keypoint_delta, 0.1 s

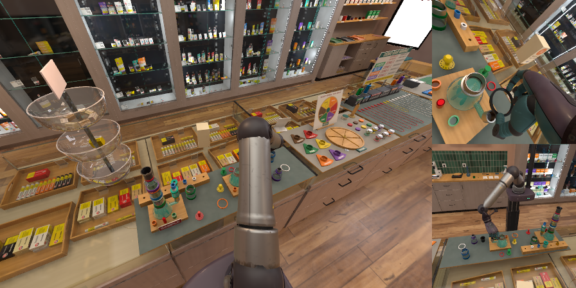R 179 734 666, 1 100 0, -82 1 58, 33, tips 16 15 108, 16 80 109, 6 45 63, -10 43 56, -22 42 51. Base. Camera 866, 0 67 75, 100 0 0

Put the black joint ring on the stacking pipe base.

R457503463487500510508499486t500505499i501494498m500500500r500500500l500500500 B500500500
